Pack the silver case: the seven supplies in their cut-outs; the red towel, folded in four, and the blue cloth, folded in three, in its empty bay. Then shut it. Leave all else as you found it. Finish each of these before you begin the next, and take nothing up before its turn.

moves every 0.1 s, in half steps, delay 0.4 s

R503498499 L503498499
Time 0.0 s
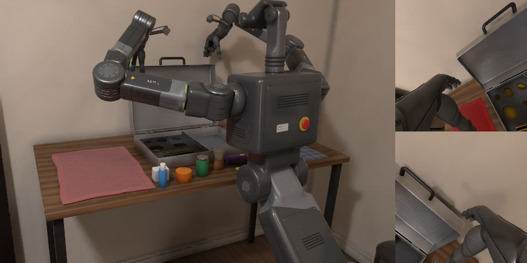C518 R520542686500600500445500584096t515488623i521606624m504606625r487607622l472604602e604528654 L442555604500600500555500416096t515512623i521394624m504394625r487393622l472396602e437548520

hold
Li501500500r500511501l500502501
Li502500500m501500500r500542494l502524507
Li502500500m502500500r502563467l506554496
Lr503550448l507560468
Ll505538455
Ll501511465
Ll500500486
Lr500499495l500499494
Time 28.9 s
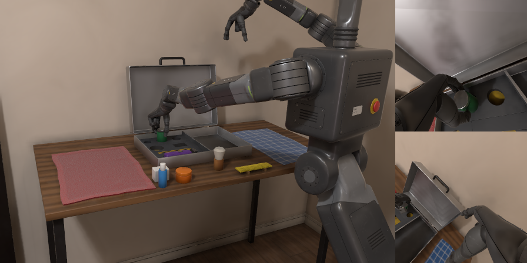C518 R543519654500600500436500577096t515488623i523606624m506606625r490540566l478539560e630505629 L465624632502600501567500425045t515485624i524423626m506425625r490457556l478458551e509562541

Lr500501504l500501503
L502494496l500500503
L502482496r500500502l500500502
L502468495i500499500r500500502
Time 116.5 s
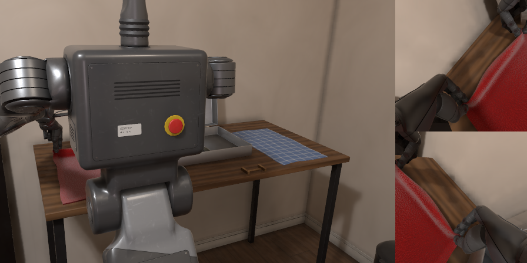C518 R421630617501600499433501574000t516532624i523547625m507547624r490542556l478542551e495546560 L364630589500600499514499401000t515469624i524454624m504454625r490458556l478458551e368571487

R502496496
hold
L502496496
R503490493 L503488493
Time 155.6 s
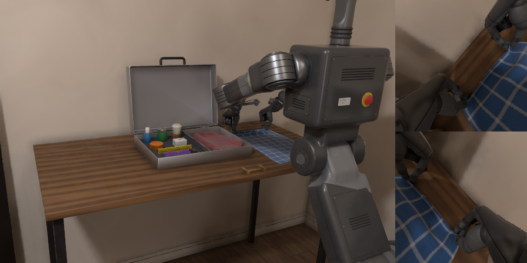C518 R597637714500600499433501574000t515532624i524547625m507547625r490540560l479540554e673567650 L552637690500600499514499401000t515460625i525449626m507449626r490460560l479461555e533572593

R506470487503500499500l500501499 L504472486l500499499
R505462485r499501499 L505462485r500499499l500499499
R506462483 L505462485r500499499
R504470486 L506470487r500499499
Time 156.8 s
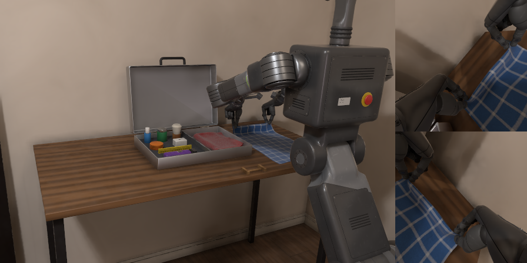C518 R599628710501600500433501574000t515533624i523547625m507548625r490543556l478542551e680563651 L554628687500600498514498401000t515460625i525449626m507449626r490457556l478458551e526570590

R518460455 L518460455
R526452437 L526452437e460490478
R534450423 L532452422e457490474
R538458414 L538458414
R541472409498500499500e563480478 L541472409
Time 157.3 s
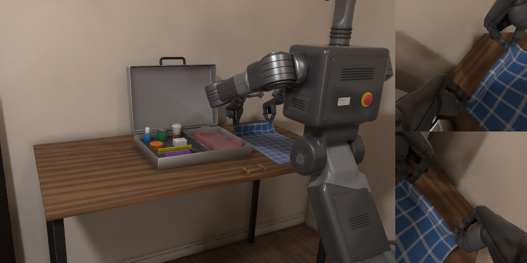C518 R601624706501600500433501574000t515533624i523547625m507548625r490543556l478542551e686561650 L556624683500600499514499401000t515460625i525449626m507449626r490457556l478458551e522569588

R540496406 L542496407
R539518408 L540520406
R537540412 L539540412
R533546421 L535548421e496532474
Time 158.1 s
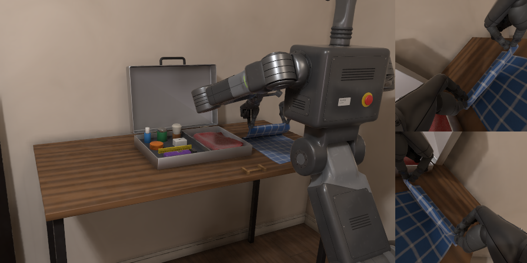C518 R616620673501600500433501575000t515533624i523547625m507548625r490543556l478542551e709559640 L571620650500600499514499401000t515460625i525449626m507449626r490457556l478458551e512575576

R509538475 L510540472
R506526483 L506528481
R501512492
L500504496
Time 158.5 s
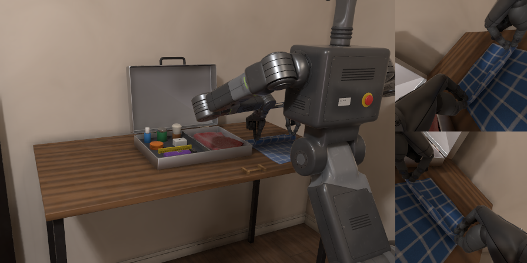C518 R621631663501600500433501575000t515533624i523547625m507548625r490543556l478542551e713562635 L576631639500600499514499401000t515460625i525449626m507449626r490457556l478458551e512581571

hold
hold
L498498499
hold
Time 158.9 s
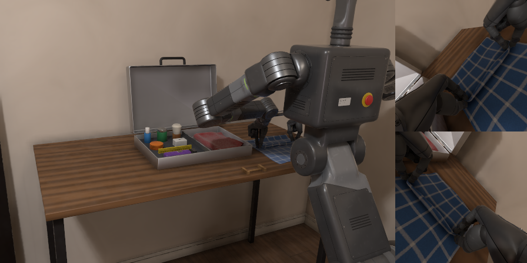C518 R622636660501600500433501575000t515533624i523547625m507548625r490543556l478542551e713564635 L577636636500600498514498401000t515460625i525449626m507449626r490457556l478458551e513584570

hold
R500500500 L497498501
hold
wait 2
Rt501514496i498495498m498494497 Lt501483494i497507497m498508496r500501501l500500501
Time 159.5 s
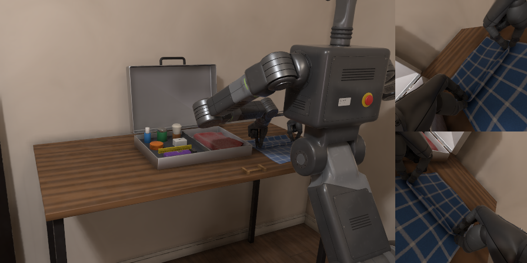C518 R622636660501600500433501575000t515533624i523547625m507548625r490543556l478542551e713564635 L577636636500600498514498401000t515460625i525449626m507449626r490457556l478458551e513584570

Rt501506498i500505501m499504499r500498504l501498502 Lt501495497i499497500m499498498r500503503
R498498499t500497500i501515502m500515500r500497508l501497505 Lt500508499i500487501m499488499r500503508l501502504
Rt500493500i501515500m501517500r500499506l501498507 Lt500513499i500485500m500485499r500501505l501502507
Ri500516500m500515501r500500503l500499506 Lt499514500i500486499m500486500r500500503l501502506
Ri500510499m500507500r500500502l500500503 Lt500508500i500494499m500494500r500500502
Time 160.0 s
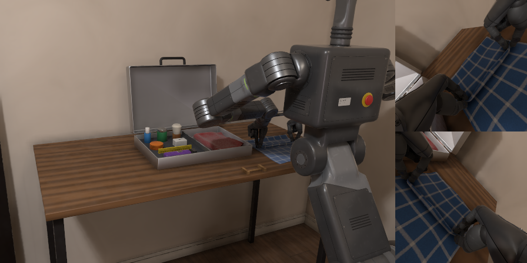C518 R622636660501600499433501575000t515533624i523547625m506548625r490542557l478541552e713564634 L577636637500600498514498401000t515460625i524448626m507448626r490458557l478458552e513584570

Ri500505500r500500502 Lr500501503l500500502
Rr500500502l500500501 Li500501500r500500502
Rr500500502 Lr500500502l500500501
hold
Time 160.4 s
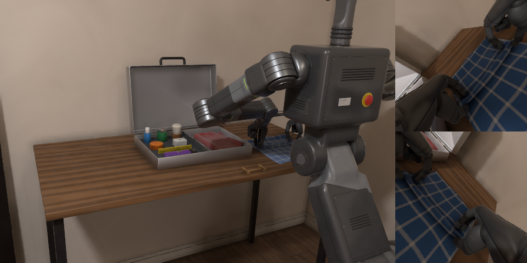C518 R622636660501600499433501575024t515527624i523566626m506567625r490541563l479539559e713564635 L577636637500600498514498401026t515473624i524432625m506433625r490460563l479461558e513584570

R498494499 L498494499t500499500
R497484501 L497484501
R496470505 L495470506
R494458508e500478509 L493458510e493476515
R493456510 L493456510
R494462508 L495464506
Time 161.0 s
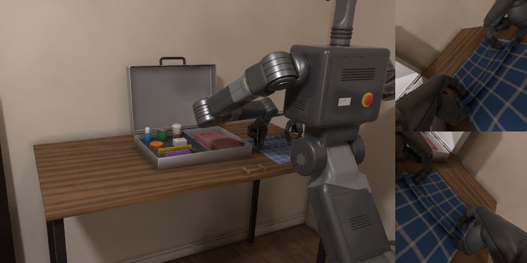C518 R622636660501600499433501574025t515526624i524567625m506567625r490541566l478539560e713564635 L577635637500600498514498401026t515473624i524433625m506433625r490460566l479461560e513583570

R498476499t500498500i500502500m500502500 L500478500500502500500t500502500i500498500m500498500
R503490488 L506490492502504501500
R508498477502502501500t500496500i500504500m500504500 L514498482502504501500t500505500i500496500m500496500
R513502471 L517502477502504501500
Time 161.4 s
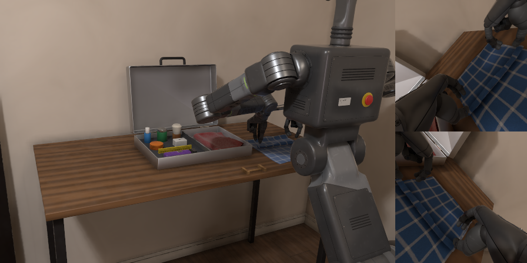C518 R621628662501600500433501575025t515526624i524567625m506567625r490541566l478539560e713560636 L576628639500600498514498401025t515473624i524433625m506433625r490460566l479461560e512579572

R514504469t500495500i500505500m500505500 L518504475502506501500t500505500i500495500m500495500
R514506469502500501500 L518508475502506501500
R511514470t500495500i500505500m500505500 L517518477503506499500t500505500i500495500m500495500
R510526472501502503500 L516528479
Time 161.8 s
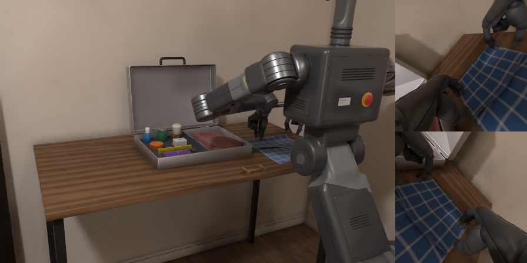C518 R622627660501600500434501575031t515523624i524570625m506570625r490541566l478539560e715560635 L578626637500600499512499401032t515476624i524430625m506430625r490460566l479461560e512580572

R508534477 L512532483500504500500e505512494
R507532485 L507532490e504510495
R502524495 L502522496e502506496
hold
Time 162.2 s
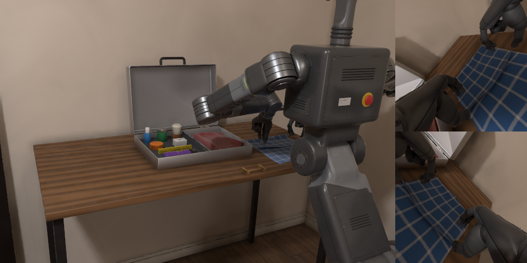C518 R625629654500600501434499575042t515518624i524575625m506575625r490541566l478539560e718560632 L581629633500600501508501400042t515481624i524425625m506424625r490460566l479461560e513583570

hold
hold
R496498498 L498500499
R489498500500498500500 L495502498503498499500
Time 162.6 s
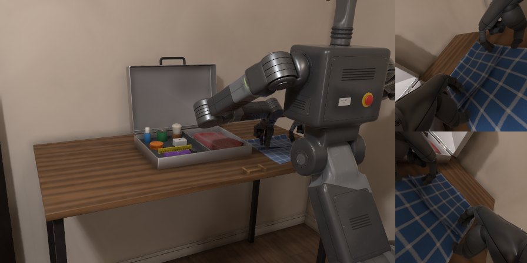C518 R626635652499600501435499576044t515517624i524577625m506577625r490541566l478539560e718562631 L583635631500600500507500400045t515483624i524423625m506423625r490460566l479461560e514584570

R482502501500496500500 L492504499503496499500
R484506502 L493510497
R493510501 L496514498
R498510499 L498512499
R499508497 L498508499
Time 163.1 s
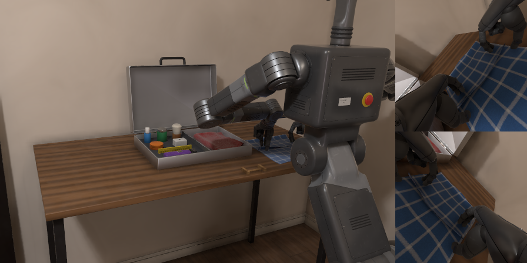C518 R625635652499600501434499575044t515517624i524577625m506577625r490541566l478539560e716563632 L582635631500600501507501400045t515483624i524423625m506423625r490460566l479461560e513585569

R499508497 L499508497
R499508497 Li500499500
Lm500500501
Lt501500501
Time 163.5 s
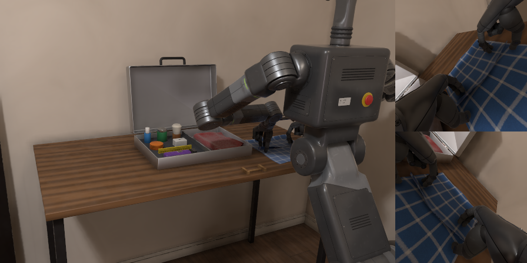C518 R624637653499600501433499575044t515517624i524577625m506577625r490541566l478539560e716565632 L582637631500600502508502400045t514484624i524424625m506423625r490460566l479461560e514585568

Rt501500501
hold
Rt502500501m500501501 Lt502500500m500499500
L498508499
L498506499498500499500
R501506498498500499500t502499500
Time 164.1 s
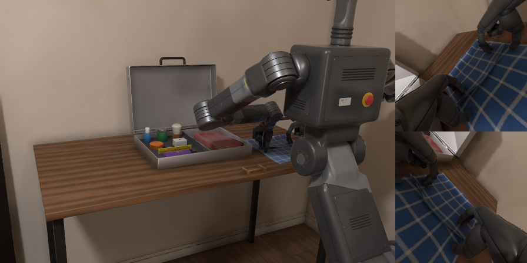C518 R623637652499600501433499575044t514517625i524577625m506577625r490541566l478539560e715565632 L582637631500600502508502400045t514483624i524423625m506423625r490460566l479461560e514585568

Ri500501500 Lt502500501
Rt501505500i500495500m500495500 L498506499t501495500i500504500m500504500
hold
Ri500495500m500495500 Lt500494500i500505500m500505500
Rt500506500i500495500m500495500 Li500505500m500504500
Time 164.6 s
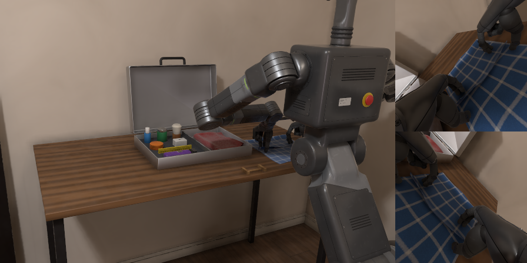C518 R624637652500600500433499574044t515517625i524577625m506577625r490541566l478539560e715565632 L582637631500600501508501400045t515483624i524423625m506423625r490460566l479461560e514585568

R500506500i500495500m500495500 Lt500495500m500504500
Rt500506500i500495500m500495500 Lt501495500i500505500m500505500
R500504500t500506500i500494500m500495500 Lt501494500i500505500
R500506500t501507500i500494500m500495500 Lt501494500i500505500m500505500
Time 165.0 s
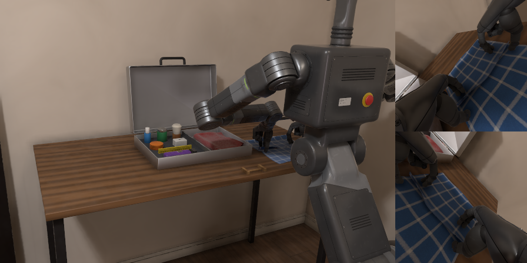C518 R624637652500600500433499574037t515520625i524572625m506572625r490541566l478539560e715565632 L582637631500600501508501400038t515480625i524427625m506427625r490460566l479461560e514585568

Rt501507500i500494500m500495500 Lt501494500i500505500m500505500
Rt500507500i500494500m500495500 L496506498t500494500i500506500m500505500
Rt500507499i500493499m500495500 Lt500494500i499506500m500505500
Rt500508499i499493499m500495500 Lt500493500i499507500m500505500
